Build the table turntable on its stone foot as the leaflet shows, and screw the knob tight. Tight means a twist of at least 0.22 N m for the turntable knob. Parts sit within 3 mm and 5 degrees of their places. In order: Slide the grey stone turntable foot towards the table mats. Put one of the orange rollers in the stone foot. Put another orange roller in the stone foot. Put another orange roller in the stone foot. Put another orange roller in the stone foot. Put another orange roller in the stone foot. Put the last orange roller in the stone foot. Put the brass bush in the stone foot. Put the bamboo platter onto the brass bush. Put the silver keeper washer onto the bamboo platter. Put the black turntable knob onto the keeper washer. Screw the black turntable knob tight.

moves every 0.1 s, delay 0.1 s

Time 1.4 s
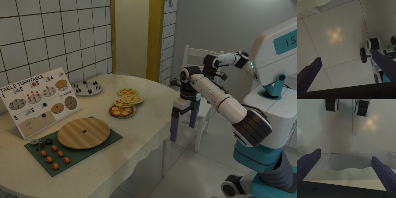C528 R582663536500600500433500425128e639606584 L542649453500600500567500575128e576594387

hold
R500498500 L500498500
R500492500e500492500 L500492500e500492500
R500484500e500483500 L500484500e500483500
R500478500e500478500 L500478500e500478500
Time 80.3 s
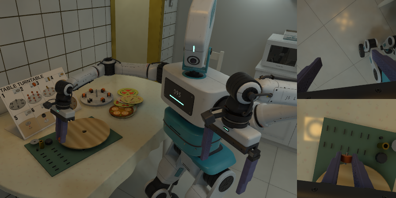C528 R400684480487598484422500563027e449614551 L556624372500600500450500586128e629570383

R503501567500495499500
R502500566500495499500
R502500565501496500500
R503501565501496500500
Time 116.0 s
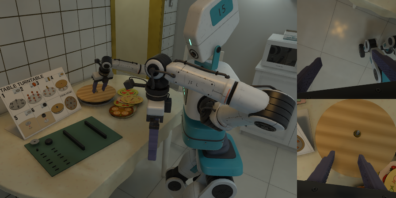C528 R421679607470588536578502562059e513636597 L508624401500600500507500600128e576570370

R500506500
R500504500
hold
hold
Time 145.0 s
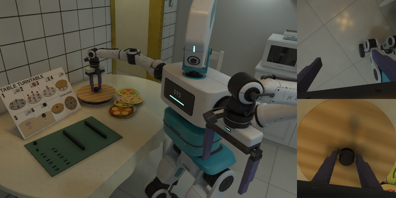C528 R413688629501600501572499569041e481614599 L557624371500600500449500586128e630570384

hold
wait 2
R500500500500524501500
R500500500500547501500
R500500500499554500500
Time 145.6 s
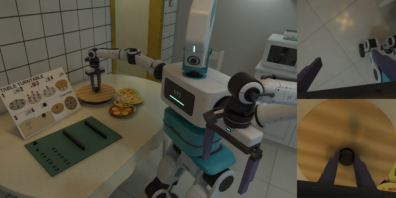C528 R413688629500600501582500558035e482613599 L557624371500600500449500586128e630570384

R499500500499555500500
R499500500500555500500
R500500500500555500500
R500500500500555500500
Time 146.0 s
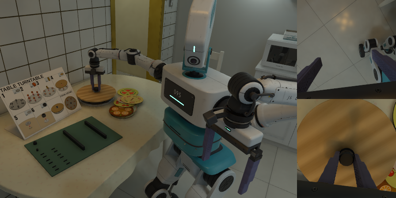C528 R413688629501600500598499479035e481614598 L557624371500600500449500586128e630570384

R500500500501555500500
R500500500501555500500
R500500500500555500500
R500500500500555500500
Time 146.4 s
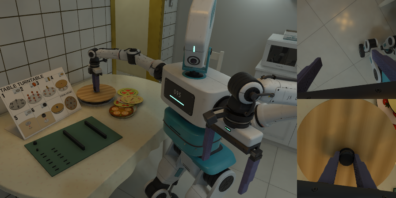C528 R413688629500600500550500413035e481614599 L557624371500600500449500586128e630570384

R500500500501555500500
R500500500501555500500
R500500500500555500500
R500500500500555500500
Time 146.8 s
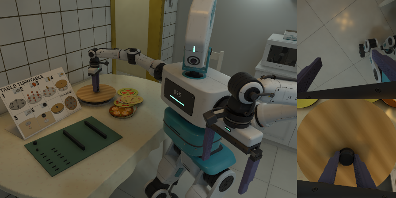C528 R413688629500600500469500405035e481613599 L557624371500600500449500586128e630570384

R500500500500555500500
R500500500500555500500
R500500500500555500500
R500500500500555499500
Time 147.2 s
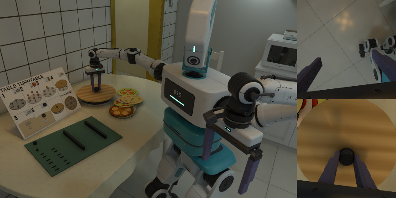C528 R413688629500600500409500459035e482613599 L557624371500600500449500586128e630570384

R500500500500555499500
R500500500500555500500
R500500500500555500500
R500500500500555500500
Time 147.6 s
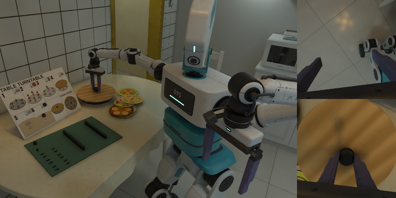C528 R413688629500600500409500540035e481613599 L557624371500600500449500586128e630570384

R500500500500555500500
R500500500500555500500
R500500500500551500514
R500500500500532500500
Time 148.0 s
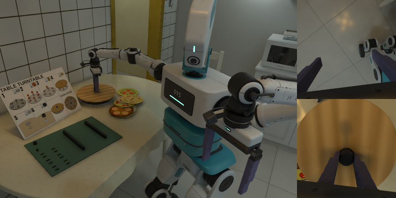C528 R413688629500600500469500595035e482613599 L557624371500600500449500586128e630570384

hold
hold
R500500500500500500500
hold
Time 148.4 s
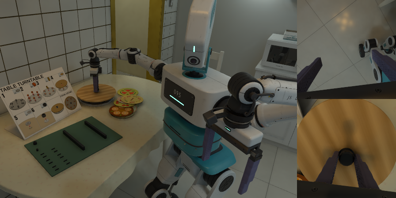C528 R413688629500600500496500600048e482613599 L557624371500600500449500586128e630570384

R500500500500496500500
R500500500500477500500
R500500500500456500500
R500500500500447500500
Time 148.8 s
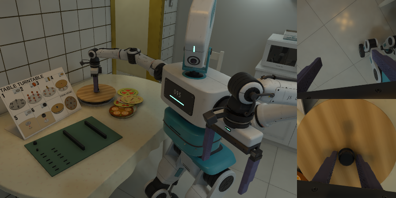C528 R413688629500600500482500598049e482613599 L557624371500600500449500586128e630570384

R500500500500445500500
R500500500500445500500
R500500500500445499500
R500500500500445499500
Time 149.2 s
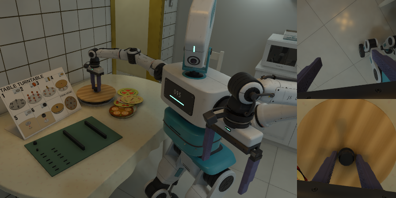C528 R413688629500600500416500554049e482613599 L557624371500600500449500586128e630570384

R500500500500445500500
R500500500500445500500
R501500500500445500500
R500500500500445500500
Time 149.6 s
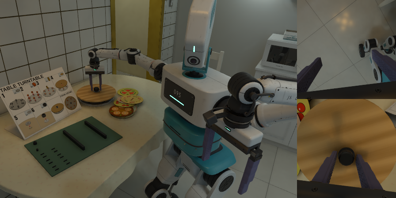C528 R413688629500600500404500473049e481614599 L557624371500600500449500586128e630570384

R500500500500445500500
R500500499500446500500
R500500500500446500500
R500500501500445500500
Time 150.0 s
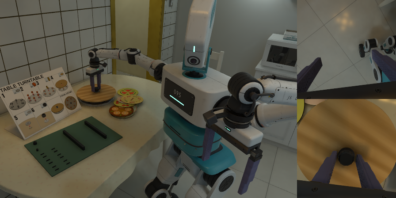C528 R413688629500600500455500411049e481613599 L557624371500600500449500586128e630570384

R500501500500445500500
R500500500500445500500
R500499500500445500500
R500500500500445500500
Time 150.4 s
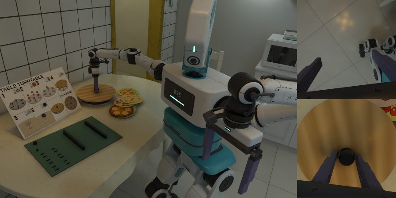C528 R413688629500600500536500407049e481614599 L557624371500600500449500586128e630570384

R500500500501445500500
R500500500500445500500
R500500500500445500500
R500501500500445500500
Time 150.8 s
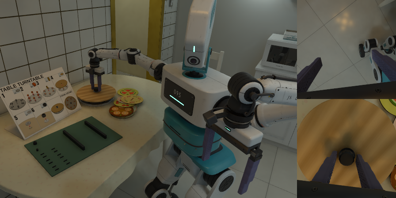C528 R413688629500600500593500464049e481614599 L557624371500600500449500586128e630570384

R500500500500445500500
R500500500500445500500
R500500500500449500500
R500500501500469500500
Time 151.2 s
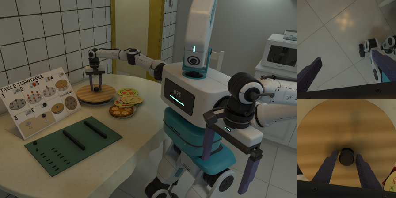C528 R413688629500600500589500546049e481614599 L557624371500600500449500586128e630570384

R500500500500489500500
R500500500
R500500500500500500475
hold
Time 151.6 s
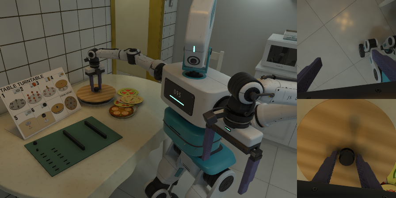C528 R413688629501600500572499569049e481614599 L557624371500600500449500586128e630570384

hold
hold
hold
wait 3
R500500500500524500500
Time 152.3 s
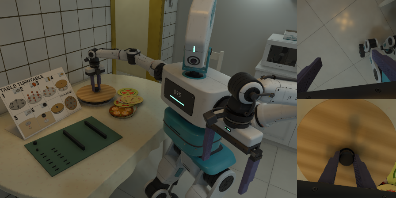C528 R413688629501600500572499569034e481614599 L557624371500600500449500586128e630570384

R500500500500547501500
R500500500500554501500
R499500500500555500500
R499500500500555500500
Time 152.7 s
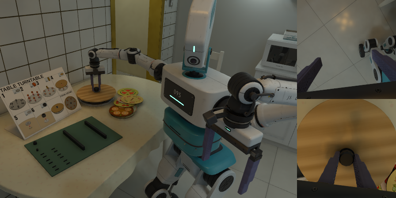C528 R413688629500600500598500520034e482613599 L557624371500600500449500586128e630570384

R500500500500555500500
R500500500500555500500
R500500500500555500500
R500500500500555500500
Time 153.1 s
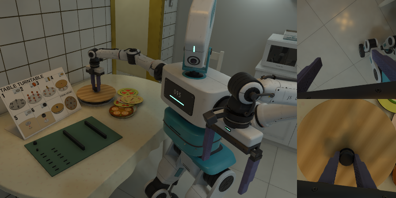C528 R413688629500600500581500441034e481614599 L557624371500600500449500586128e630570384

R500500500500555500500
R500500500500555500500
R500500500500555500500
R500500500500555500500
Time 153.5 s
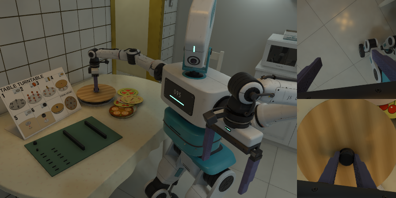C528 R413688629500600500510500401034e481614599 L557624371500600500449500586128e630570384

R500500500500555500500
R500500500501555500500
R500500500501555500500
R500500500500555500500
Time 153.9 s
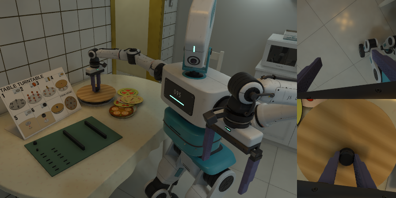C528 R413689629500600500433500426034e481613599 L557624371500600500449500586128e630570384

R500500500500555500500
R500500500500555500500
R500500500500555500500
R500500500500555500500
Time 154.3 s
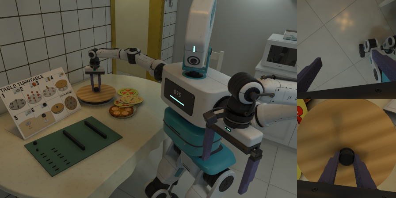C528 R413689629500600500400500500034e482613599 L557624371500600500449500586128e630570384

R500500500500555500500
R500500500500555500500
R500500500500555500500
R500500500500555500500
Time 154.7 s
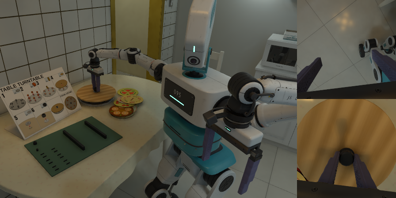C528 R413689629500600500433500574034e482613599 L557624371500600500449500586128e630570384

R500500500500551500514
R500500500500532500500
hold
R500500500500502500500
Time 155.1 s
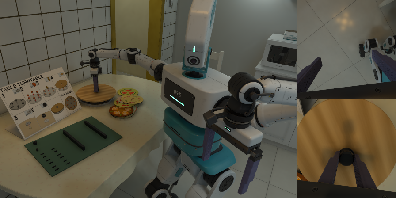C528 R413689629500600500495500600034e482613599 L557624371500600500449500586128e630570384

hold
hold
R500500500500496500500
R500500500500478500500
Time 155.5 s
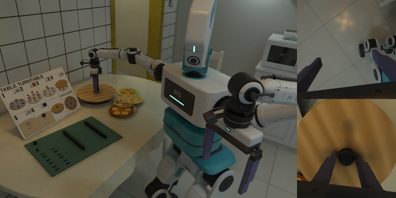C528 R413689629500600500497500600048e482613599 L557624371500600500449500586128e630570384

R500500500500460500500
R500500500500451500500
R500500500500450500500
R500500500500450500500
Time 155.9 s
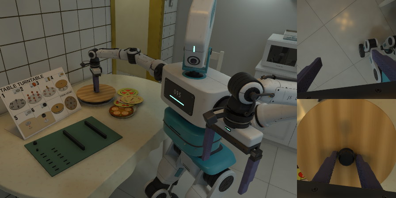C528 R413689629500600500448500586048e482613599 L557624371500600500449500586128e630570384

R500500500500450499500
R500500500500450499500
R500500500500450500500
R500499500500449500500
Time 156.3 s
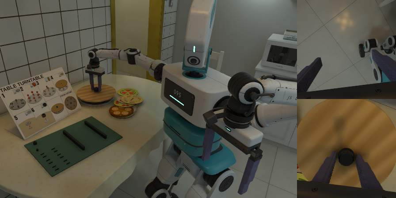C528 R413689629500600500404500526048e481614599 L557624371500600500449500586128e630570384

R500500500500449500500
R500501499500450500500
R501500500500450500500
R500499500500450500500
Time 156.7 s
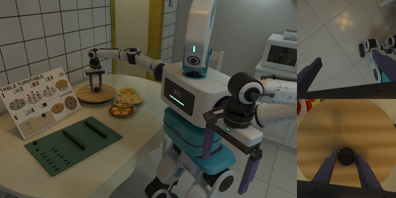C528 R413689629500600500412500452048e481613599 L557624371500600500449500586128e630570384

R500500500500450500500
R500501500500450499500
R500500500500450499500
R500500500500450500500
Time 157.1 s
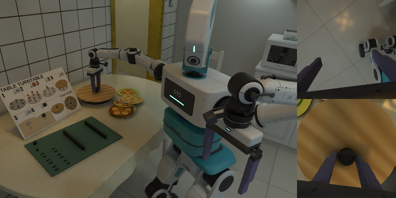C528 R413689629500600500470500405048e481614599 L557624371500600500449500586128e630570384

R500500500500449501500
R500500500500449500500
R500500500500450500500
R500500500500450500500
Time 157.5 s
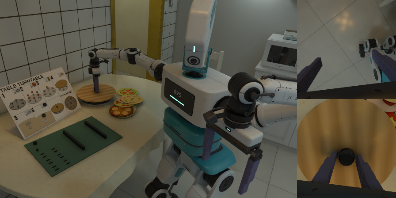C528 R413689629500600500545500411048e481614599 L557624371500600500449500586128e630570384

R500499501500453500500
R500500500500471500500
hold
hold
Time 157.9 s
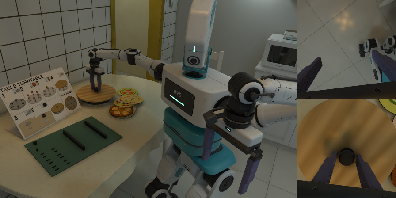C528 R413689629500600500589500454048e481614599 L557624371500600500449500586128e630570384

R500500500500500500475
hold
hold
hold
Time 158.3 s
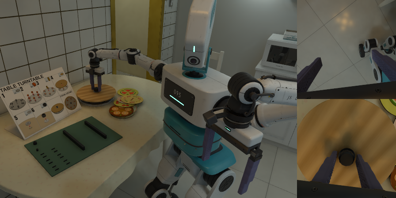C528 R413689629500600500590500455038e481614599 L557624371500600500449500586128e630570384

hold
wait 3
R500500500500522500500
R500500500500543500500
R500500500500550500500
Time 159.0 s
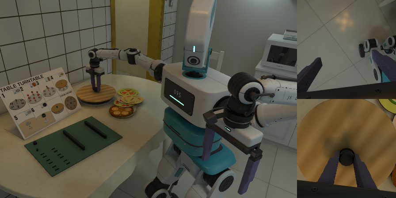C528 R413689629500600500583500444035e481614599 L557624371500600500449500586128e630570384

R500500500500550500500
R500500500500550500500
R500500500500550500500
R500500500500550500500
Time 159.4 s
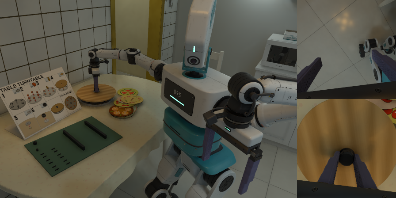C528 R413689629500600500521500402035e481614599 L557624371500600500449500586128e630570384

R500500500500551500500
R500500500500551500500
R500500500500550500500
R500500500500550500500
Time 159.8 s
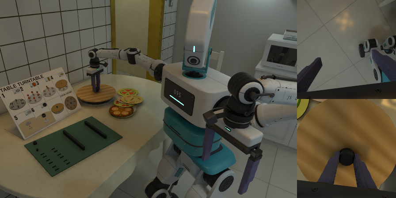C528 R413689629500600500447500415035e481613599 L557624371500600500449500586128e630570384

R500500500500551500500
R500500500500551500500
R500500500500550500500
R500500500500550500500
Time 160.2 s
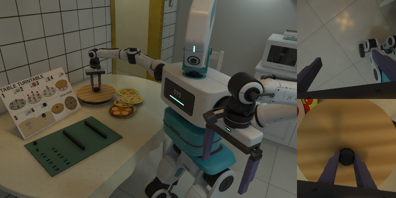C528 R413689629500600500403500475035e482613599 L557624371500600500449500586128e630570384

R500500500500551500500
R500500500500551500500
R500500500500549500500
R500500500500494500500
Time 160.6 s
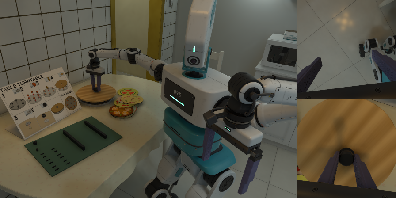C528 R413689629500600500412500548035e481613599 L557624371500600500449500586128e630570384

hold
hold
hold
hold
R500500500500506500500
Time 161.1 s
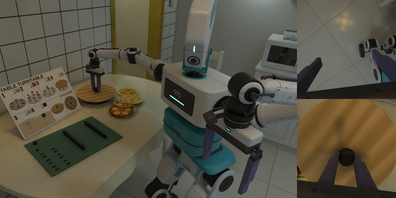C528 R413689629500600500411500545035e482613599 L557624371500600500449500586128e630570384

R500500500500515500500
R500500500500521500500
R500500500500521500500
R500500500500514500500
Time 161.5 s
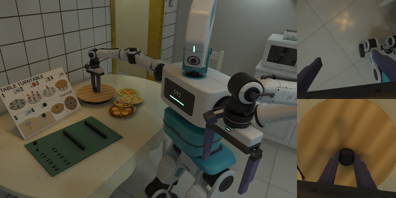C528 R413689629500600500419500559035e482613599 L557624371500600500449500586128e630570384

hold
hold
R500500500500501500525
hold
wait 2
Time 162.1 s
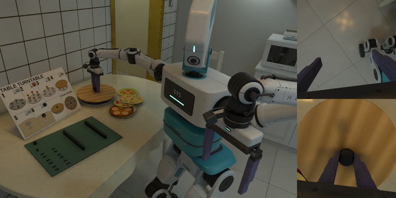C528 R413689629500600500426500568035e481613599 L557624371500600500449500586128e630570384

hold
R500500500500501500500
R500500500500500500500
R501500500501497499500
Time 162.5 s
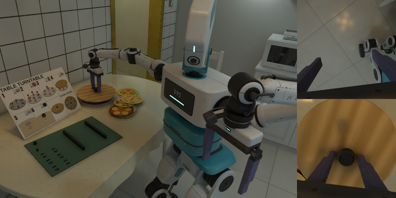C528 R413689629500600500427500569060e481613599 L557624371500600500449500586128e630570384

R501500501503492498500
R502501501507482496500
R504501501511471493500
R503500503515464493500
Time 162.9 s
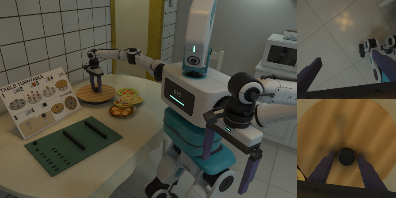C528 R413689629503600506418499557060e481613599 L557624371500600500449500586128e630570384

R502500503517460495500
R501500504518459497500
R500500503518460499500
R498500501517460503500
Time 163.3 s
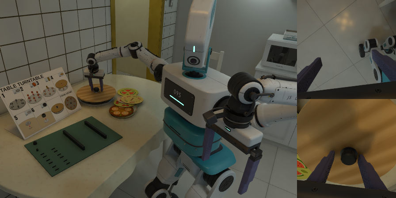C528 R414689631499594533400499501060e485601600 L557624371500600500449500586128e630570384

R497500500516460505500
R496499498515462507500
R496499496512467508500
R498500495506477506500
